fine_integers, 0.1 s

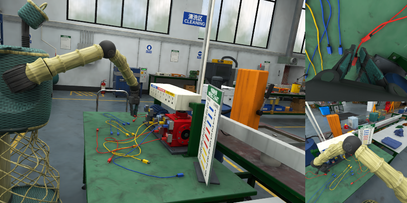R 802 199 79, 2 -9 -100, 98 18 1, 13. Base. Camera 390 -1522 533, 31 93 -18, 95 -29 10
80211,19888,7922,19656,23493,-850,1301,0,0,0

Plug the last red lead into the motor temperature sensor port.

78163,16775,8444,14773,26772,-746,19,-6,1,2
